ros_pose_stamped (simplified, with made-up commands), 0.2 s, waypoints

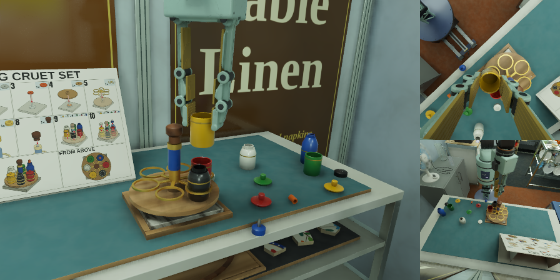R 695 185 237, 2 0 -100, 77 64 1, 43. Camera 174 451 381, 83 -45 -32, -47 -88 3
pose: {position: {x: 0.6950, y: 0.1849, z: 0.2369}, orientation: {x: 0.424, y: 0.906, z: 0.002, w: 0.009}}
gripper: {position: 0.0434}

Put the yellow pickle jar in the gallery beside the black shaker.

pose: {position: {x: 0.7109, y: 0.2291, z: 0.2219}, orientation: {x: 0.424, y: 0.906, z: 0.002, w: -0.001}}
gripper: {position: 0.0416}
